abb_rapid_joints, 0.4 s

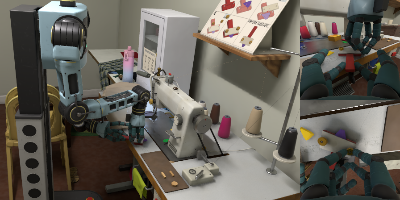R joints -2 2 -27 100 2 -100 111, 346 -97 28, -5 0 -100, 11 -99 0, 10, tips 19 -13 130, 19 14 131, -19 5 130, -19 -5 130. L joints -13 6 -64 65 -121 -58 -140, 302 -43 25, 95 -29 -8, -30 -96 0, 112, tips 19 70 129, 19 -59 132, -19 -17 131, -19 18 131. Torso joints 788. Base. Camera 178 -1288 738, 17 90 -39, 99 -15 8
T_ROB_R: MoveAbsJ [-2.3,2.4,-26.9,100.3,2.2,-99.7,110.6], vmax, fine, tool0;
T_ROB_R: g_MoveTo 10.5;
T_ROB_R: Set_thumb [18.7,-13.2,130.0];
T_ROB_R: Set_index [18.6,13.5,130.5];
T_ROB_R: Set_middle [-18.6,4.8,129.6];
T_ROB_R: Set_ring [-18.6,-4.7,129.7];
T_ROB_L: MoveAbsJ [-13.2,6.0,-63.7,64.7,-121.1,-57.8,-139.8], vmax, fine, tool0;
T_ROB_L: g_MoveTo 111.7;
T_ROB_L: Set_thumb [18.6,70.4,129.1];
T_ROB_L: Set_index [18.6,-59.0,131.9];
T_ROB_L: Set_middle [-18.6,-17.4,130.6];
T_ROB_L: Set_ring [-18.6,17.7,130.9];
Set_torso [787.8];
Set_base [0.0,0.0,0.0];

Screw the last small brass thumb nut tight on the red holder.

T_ROB_R: MoveAbsJ [-3.6,-0.6,-24.7,99.8,-0.6,-99.3,118.5], vmax, fine, tool0;
T_ROB_R: g_MoveTo 0.0;
T_ROB_R: Set_thumb [18.7,10.7,117.2];
T_ROB_R: Set_index [18.6,-22.5,107.5];
T_ROB_R: Set_middle [-18.6,-27.1,105.6];
T_ROB_R: Set_ring [-18.6,27.2,105.7];
T_ROB_L: MoveAbsJ [-13.2,6.1,-63.7,64.9,-121.1,-57.7,-139.9], vmax, fine, tool0;
T_ROB_L: g_MoveTo 111.5;
T_ROB_L: Set_thumb [18.6,69.9,129.2];
T_ROB_L: Set_index [18.6,-58.0,131.9];
T_ROB_L: Set_middle [-18.6,-4.3,125.8];
T_ROB_L: Set_ring [-18.6,4.2,125.9];
Set_base [-0.1,-0.1,0.0];
